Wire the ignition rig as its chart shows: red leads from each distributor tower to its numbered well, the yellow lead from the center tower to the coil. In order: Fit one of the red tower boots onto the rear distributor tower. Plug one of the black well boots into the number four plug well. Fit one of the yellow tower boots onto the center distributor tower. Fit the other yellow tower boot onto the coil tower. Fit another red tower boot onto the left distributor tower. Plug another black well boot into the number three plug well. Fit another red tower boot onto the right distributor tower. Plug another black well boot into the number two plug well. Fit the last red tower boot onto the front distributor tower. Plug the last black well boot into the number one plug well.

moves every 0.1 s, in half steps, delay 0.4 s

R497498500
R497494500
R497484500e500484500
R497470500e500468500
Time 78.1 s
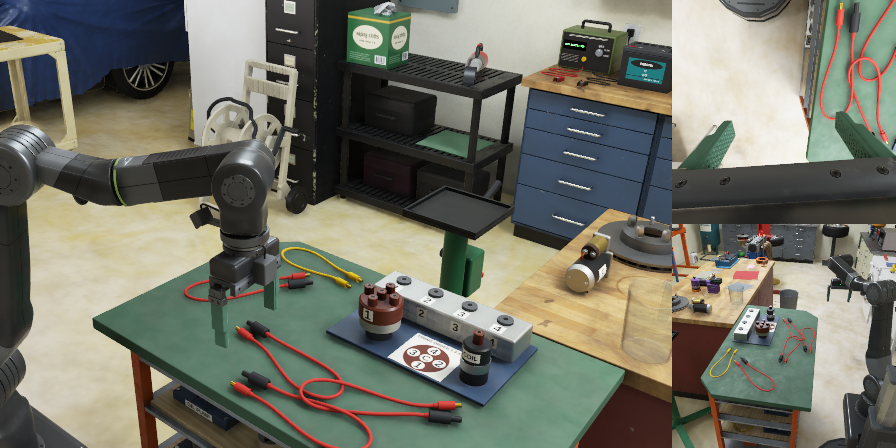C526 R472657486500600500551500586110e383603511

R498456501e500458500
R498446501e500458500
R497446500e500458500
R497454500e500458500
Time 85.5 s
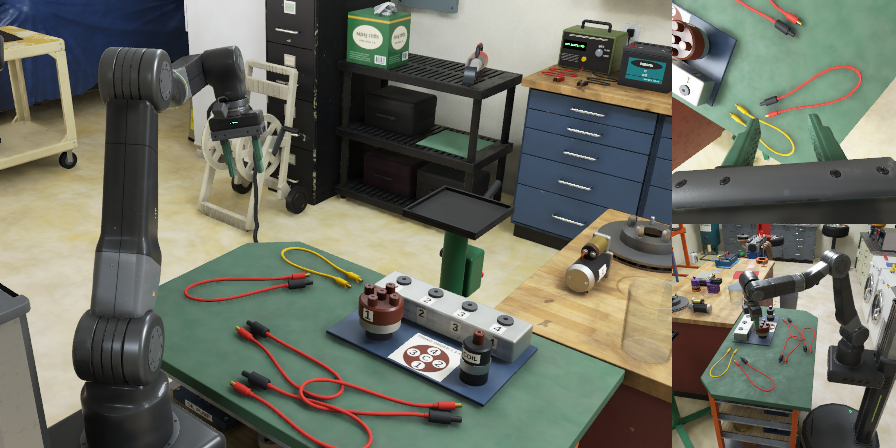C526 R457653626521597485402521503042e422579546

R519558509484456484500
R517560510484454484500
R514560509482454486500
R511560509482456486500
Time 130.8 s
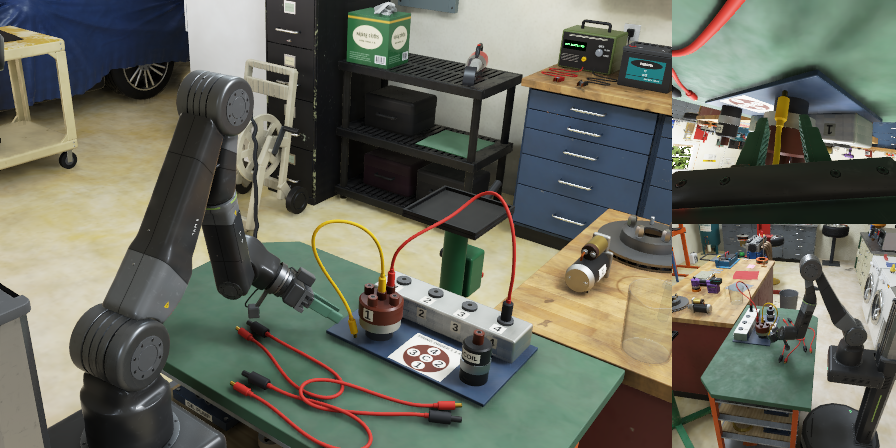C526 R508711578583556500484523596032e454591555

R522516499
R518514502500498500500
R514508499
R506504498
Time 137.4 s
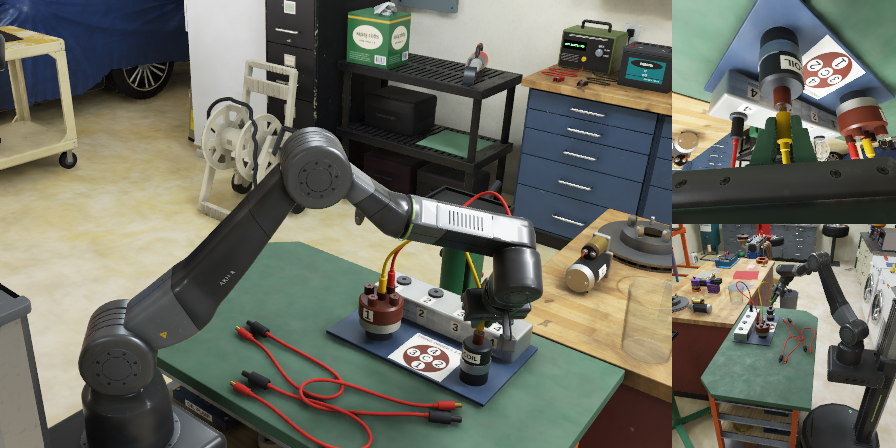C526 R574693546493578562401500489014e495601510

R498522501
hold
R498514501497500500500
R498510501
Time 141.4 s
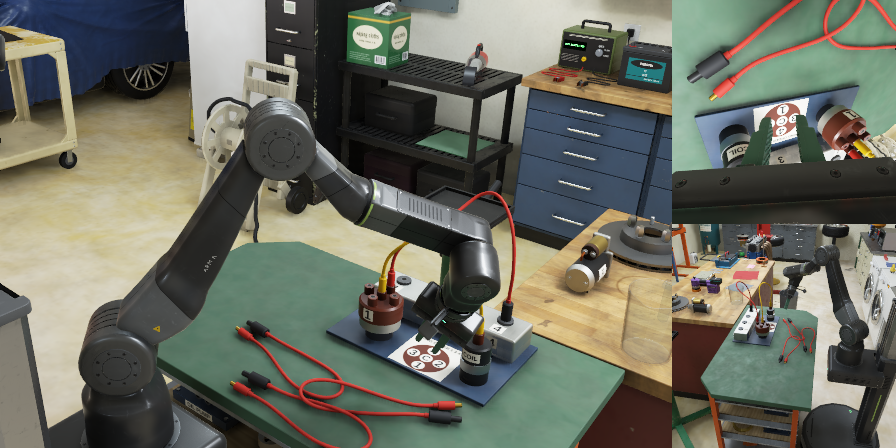C526 R546695530479588543422458547025e481589508

R418518492480534534500
R418518492477534534500
R419518494477534534500
R419518497479534532500
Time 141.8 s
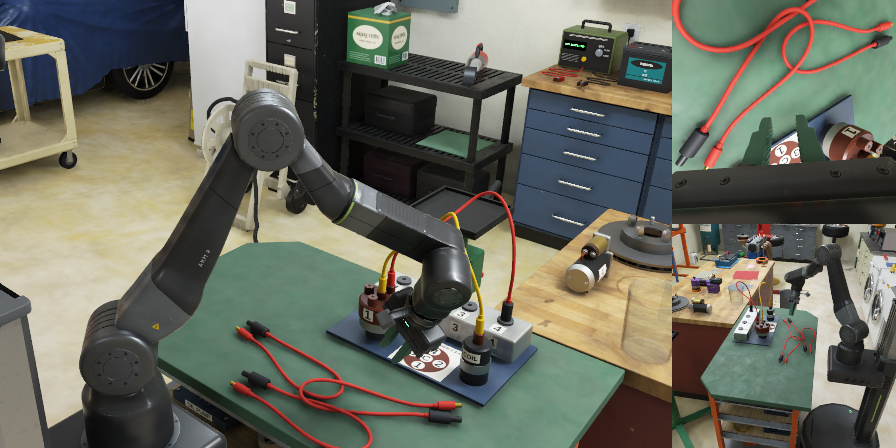C526 R529699529467587537450451571025e477586509

R420518496479534532497
R422518494479534532500
R423520496479534532500
R422518497479536532500
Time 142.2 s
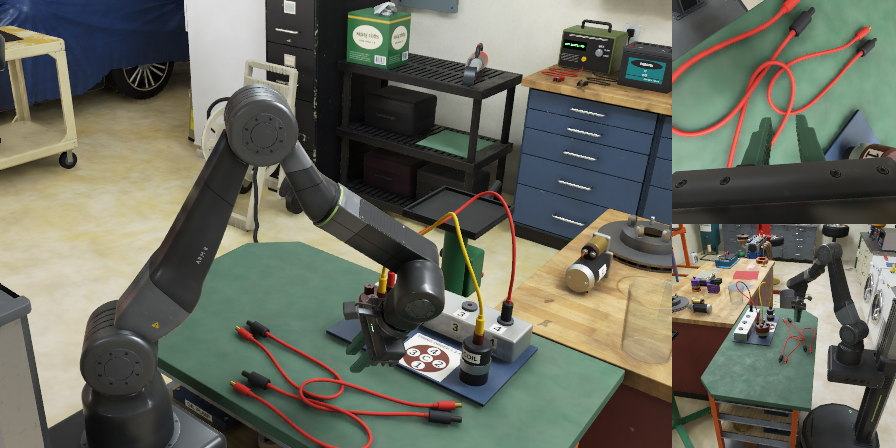C526 R509704528454582533487457589025e475585511

R424516500479536532500
R427516501479534530500
R429518504480530527500
R433522509483524524500
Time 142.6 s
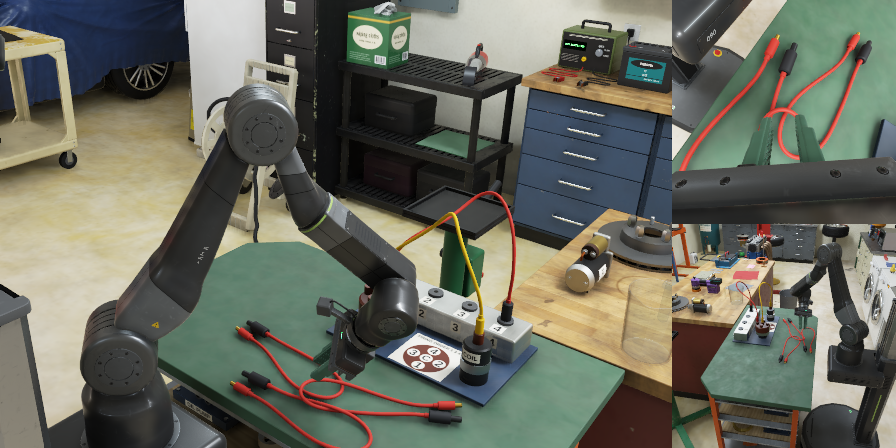C526 R495708527445576534515470594022e475585511

R441524513488518518500
R458524513
R471520511497502502500
R485510506
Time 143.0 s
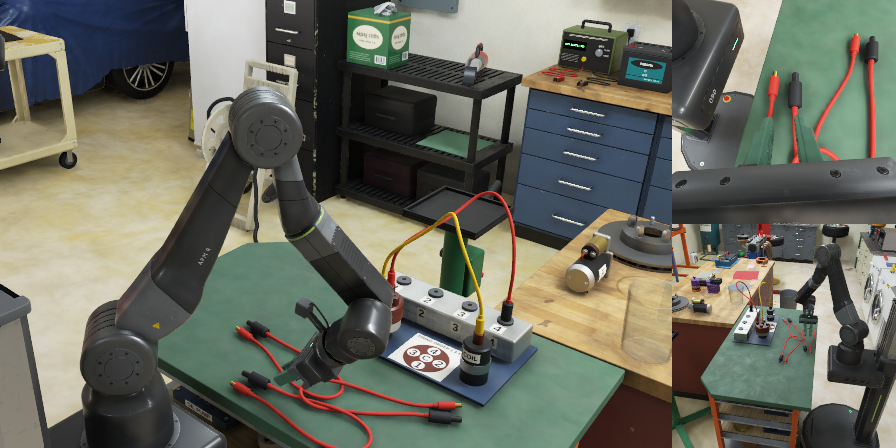C526 R479712527438568538544491589022e477586511

hold
hold
R490508503502502503500
R480516507505504506500
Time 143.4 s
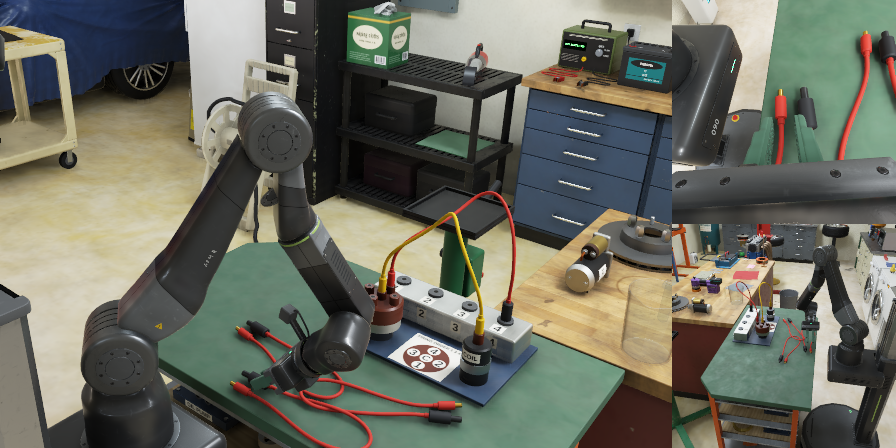C526 R470717530435565539551500586022e480589514

R474520509507506510500
R471522508507506510500
R473522510
R477518512501500502500
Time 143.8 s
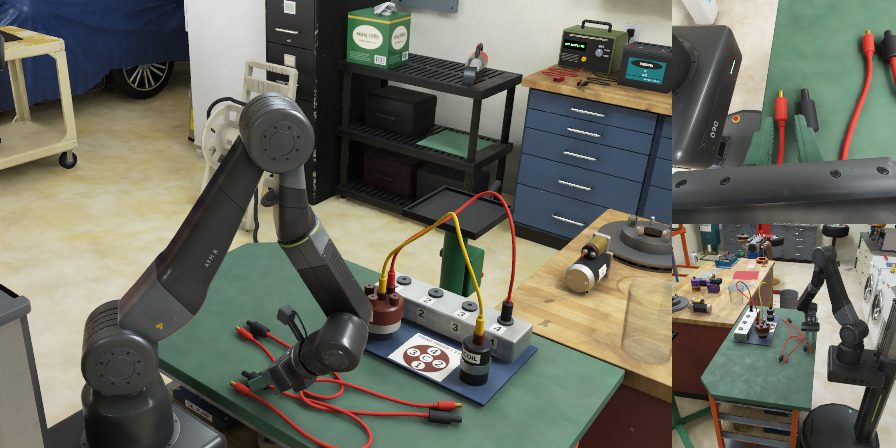C526 R468718531434564540552500585022e483591515

R479514512
R484510509
R491506504
hold
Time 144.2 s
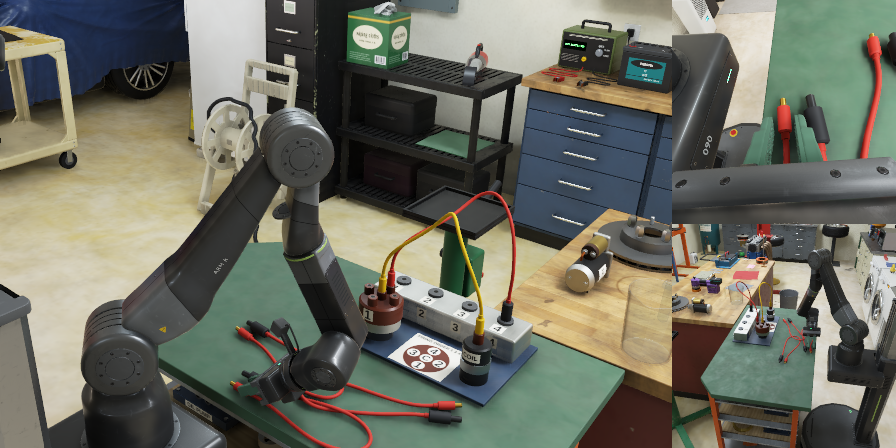C526 R463723533432558544555500584022e489597517

R497500502500500500478
hold
hold
hold
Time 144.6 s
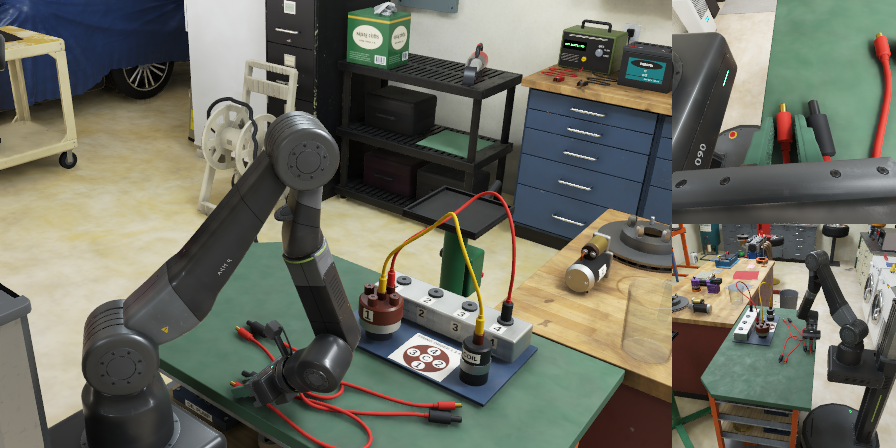C526 R461725534432558544554500584022e490598518

hold
hold
hold
hold
R497488500
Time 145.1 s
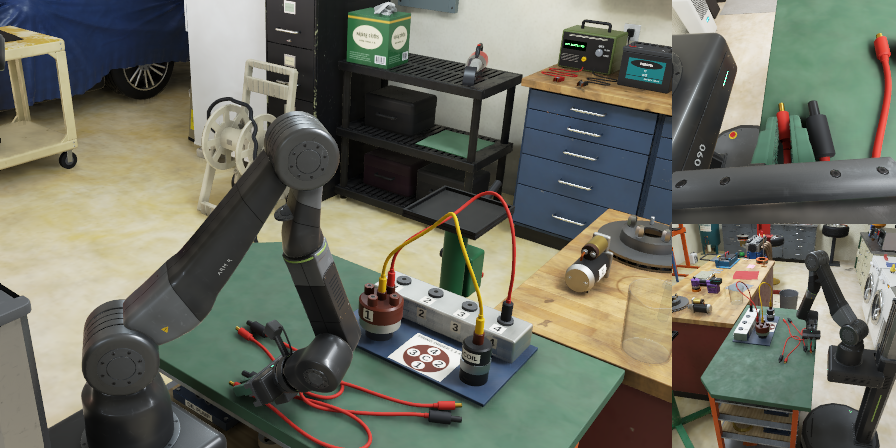C526 R461725535432558544554500584010e490598518

R498470501
R500452503498498494500
R502440506496496491500
R507428513491496484500
R510420520487494475500
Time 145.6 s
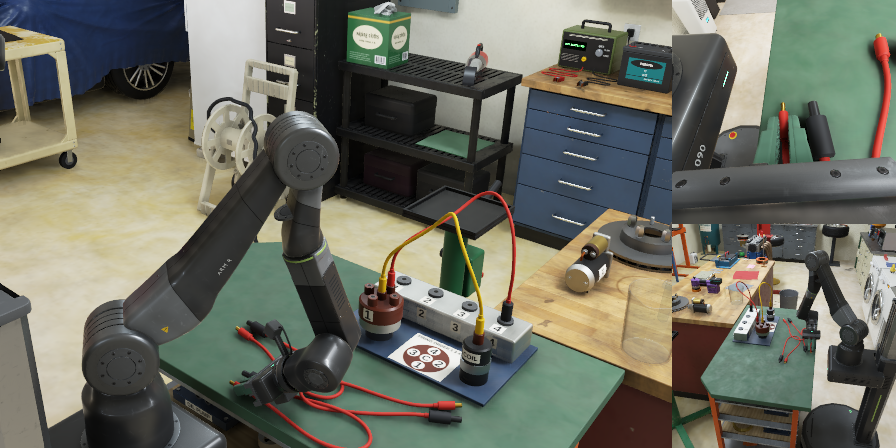C526 R461724535432558544554500584009e489597518

R506418523485492469500
R505420524485492469500
R506422525487492468500
R504420526488492467500
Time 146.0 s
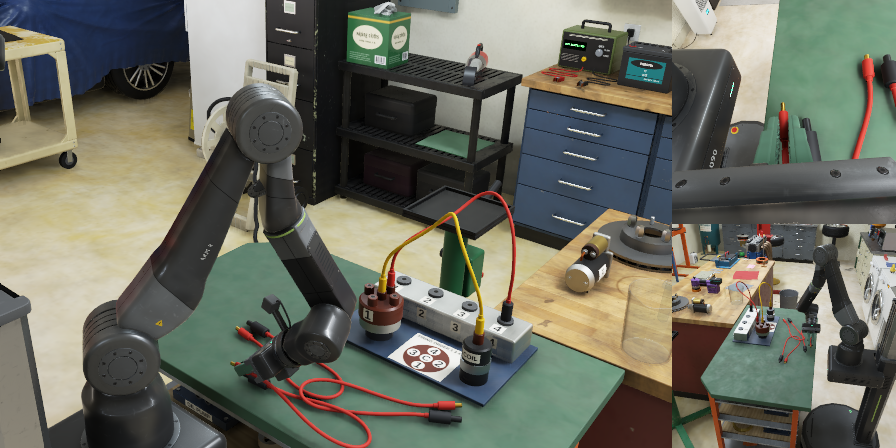C526 R462712536435564541553499585009e472584516

R504420526487492468500
R507418527487492468500
R510418527487492468500
R511416526484492467500
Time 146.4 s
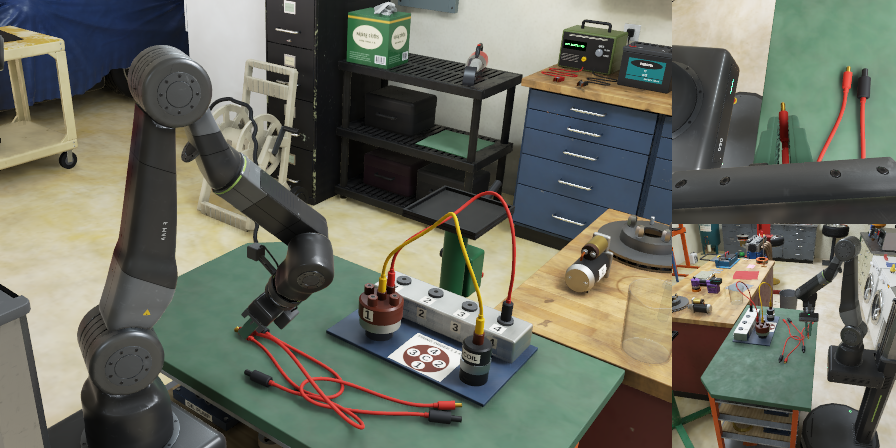C526 R464692542453584527546497589009e432569507

R514414529484492467500
R515414531485492469500
R515412531487492468500
R513412532485494466500
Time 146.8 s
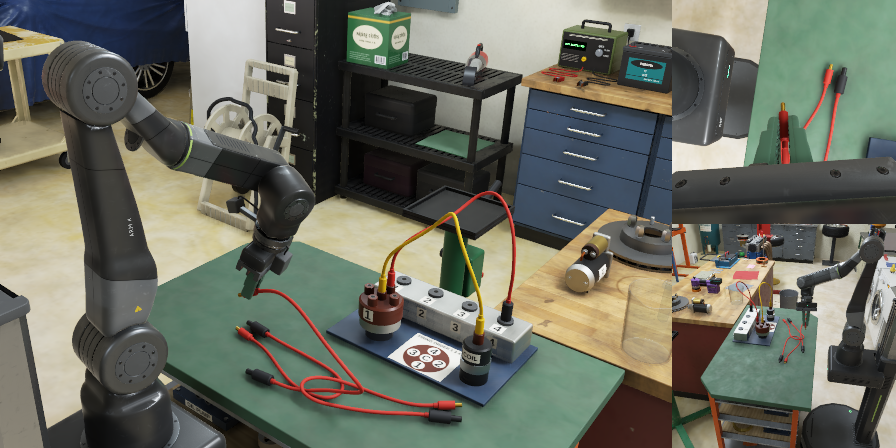C526 R465677547471594517541496591009e417568498

R511412529485494466500
R510416527487492468500
R508418524487492468500
R504422519485492466500
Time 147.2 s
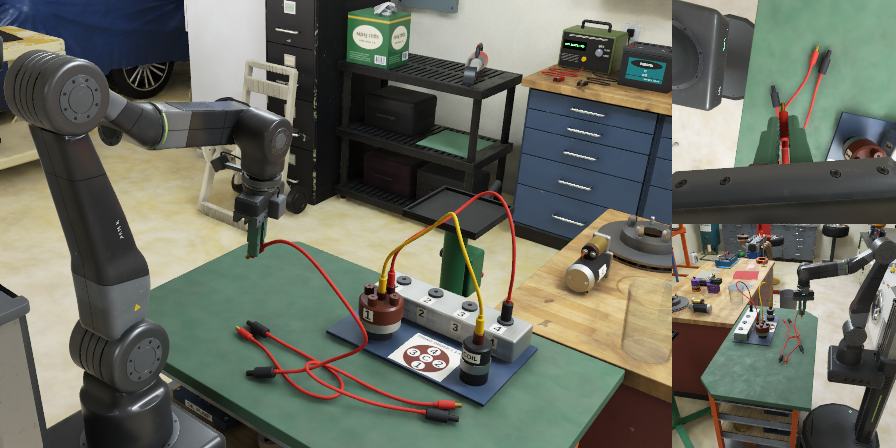C526 R469656554497600503534498594009e411569486

R502424513487492465500
R501426509490492465500
R499424506491492467500
R496424505492492464500
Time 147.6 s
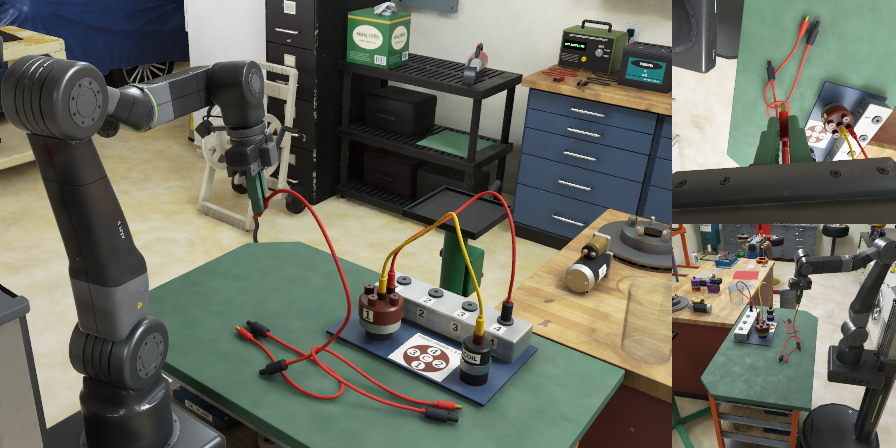C526 R470640559518598495529500596009e413569484

R494422505493494466500
R492422503494494467500
R494428499496496474500
R494436499499496481500
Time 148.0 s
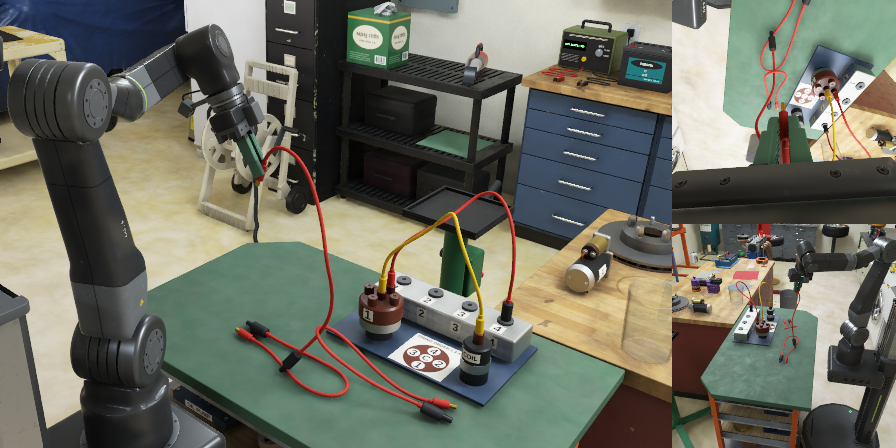C526 R470621561545588488523501597009e416570481

R497450500499498491500
R499466498499500496500
R502484499
hold
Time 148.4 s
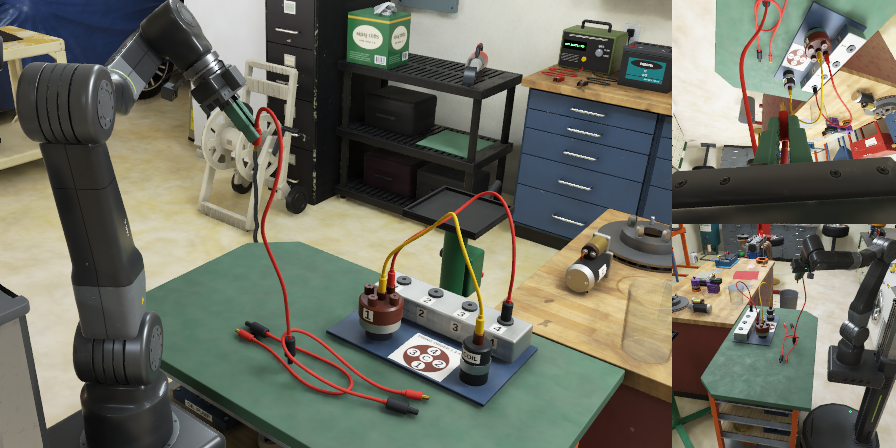C526 R469607562562577488520500598009e418570480

hold
hold
hold
hold
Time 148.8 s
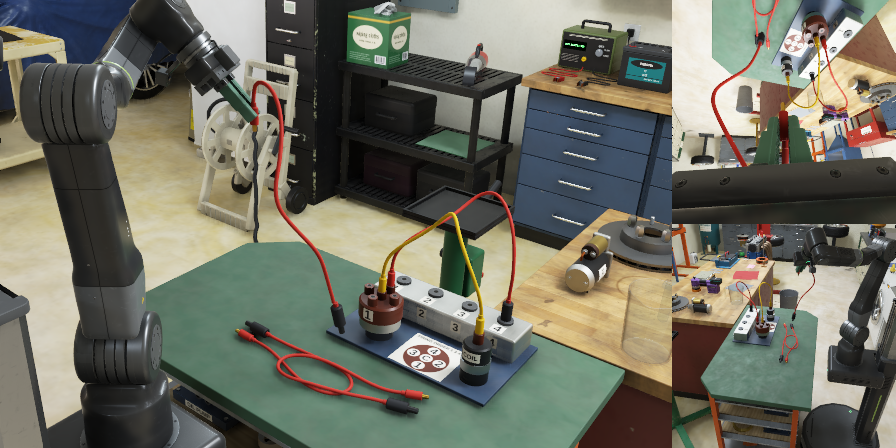C526 R468599562566574488519499598009e418570480

R503502500
R504502502
hold
hold
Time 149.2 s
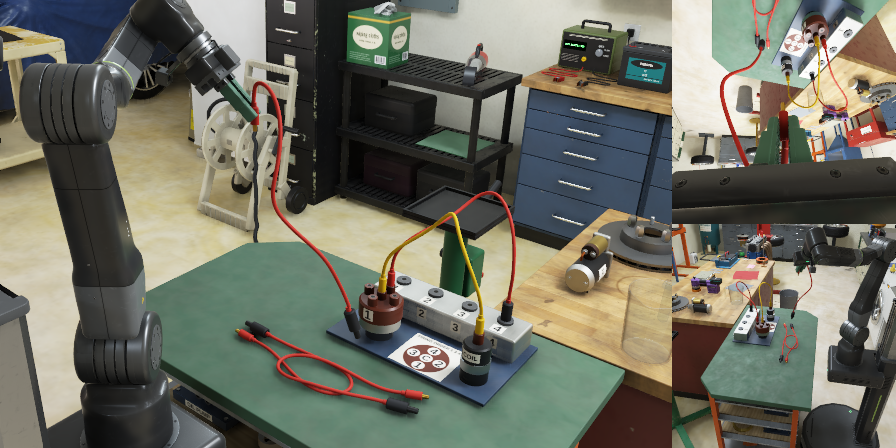C526 R468599562566574488519499598009e418570480

hold
hold
hold
hold
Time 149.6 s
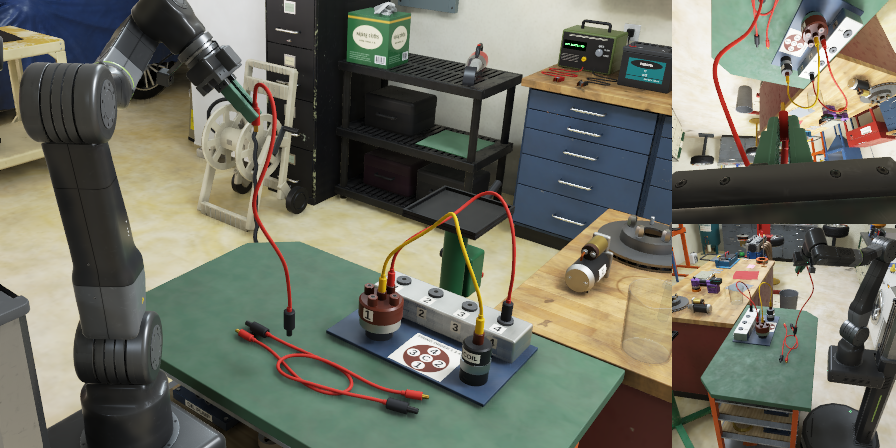C526 R469599562566574488519499598009e418570480

hold
hold
hold
hold
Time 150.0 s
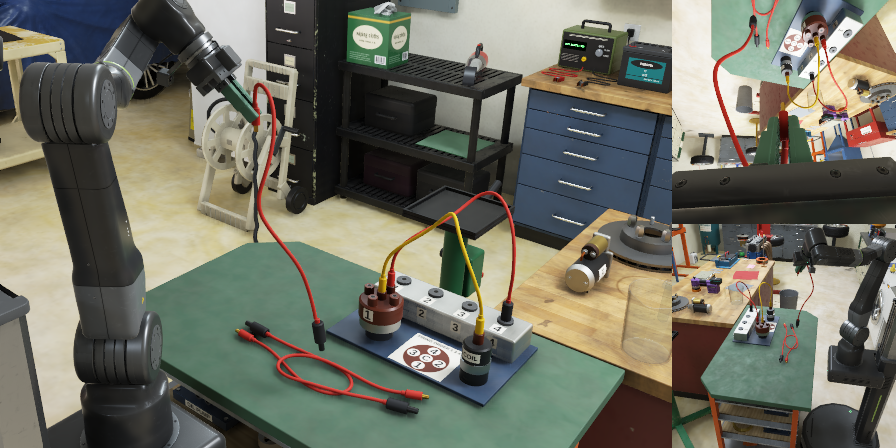C526 R469599562566574488519499598009e418570480

hold
hold
hold
hold
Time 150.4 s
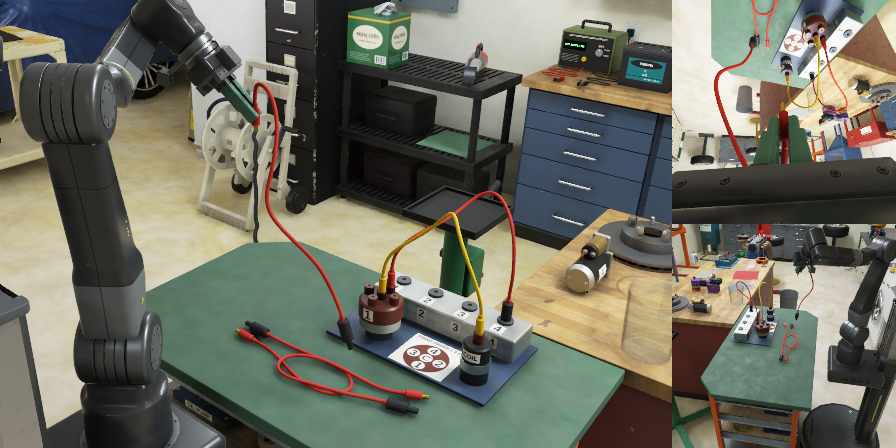C526 R469599562566574488519499598009e418570480

hold
hold
hold
hold
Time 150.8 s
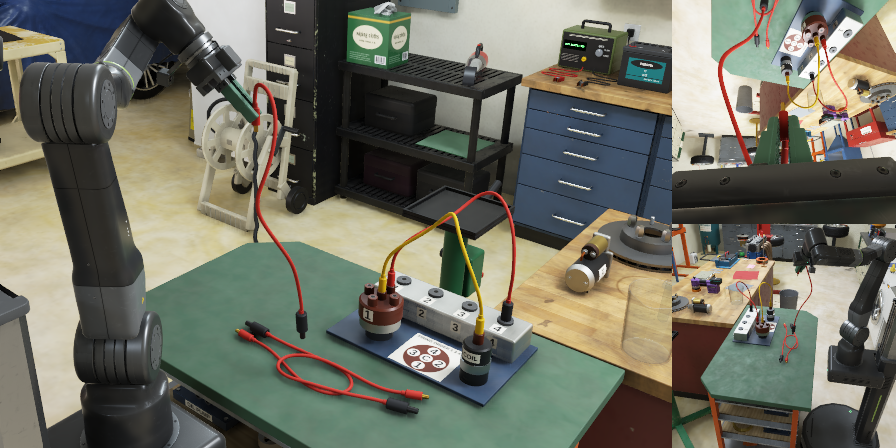C526 R469599562566574488519499598009e418570480

hold
hold
hold
hold
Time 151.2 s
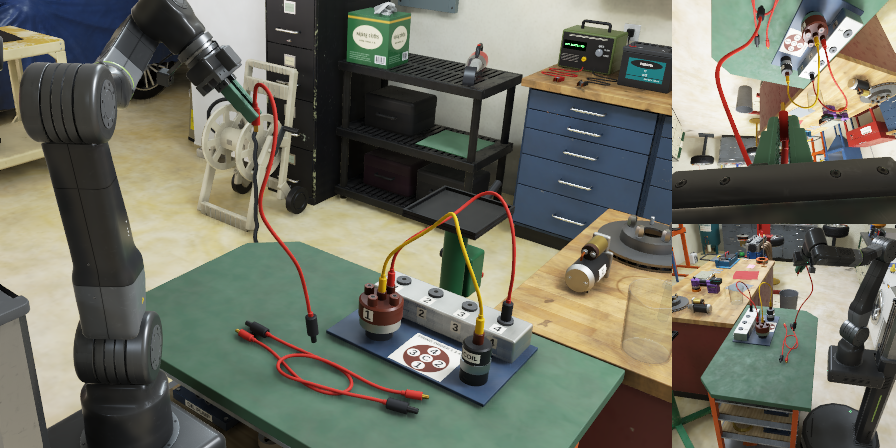C526 R469599562566574488519499598009e418570480

hold
hold
hold
hold
